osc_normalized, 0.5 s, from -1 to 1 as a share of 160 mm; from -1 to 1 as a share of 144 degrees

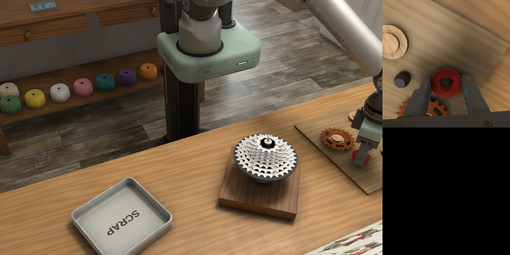R 683 138 35, 0 0 -100, 57 -82 0, 41. Base. Camera 1123 -512 711, -68 30 -66, 41 91 0

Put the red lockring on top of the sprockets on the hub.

[-0.037, -0.238, 0.547, 0.000, -0.001, 0.227, 0.97, 0.000, 0.000, 0.000]
